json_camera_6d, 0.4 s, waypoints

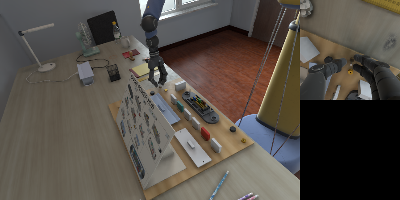R 57 -111 1135, 16 86 48, 74 -43 51, 18, tips 0 -21 176, 15 20 178, -15 19 178. Camera 707, -13 -75 -65
{"arm": {"position": [0.057, -0.111, 1.135], "rotation": [-0.647, -0.272, 0.712, 0.745, -0.426, 0.514], "gripper": 0.018, "thumb": [0.000, -0.021, 0.176], "index": [0.015, 0.020, 0.178], "middle": [-0.015, 0.019, 0.178]}}

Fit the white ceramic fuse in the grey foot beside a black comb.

{"arm": {"position": [0.057, -0.109, 1.138], "rotation": [-0.653, -0.269, 0.708, 0.739, -0.428, 0.520], "gripper": 0.019, "thumb": [0.000, -0.021, 0.177], "index": [0.015, 0.020, 0.178], "middle": [-0.015, 0.020, 0.178]}}
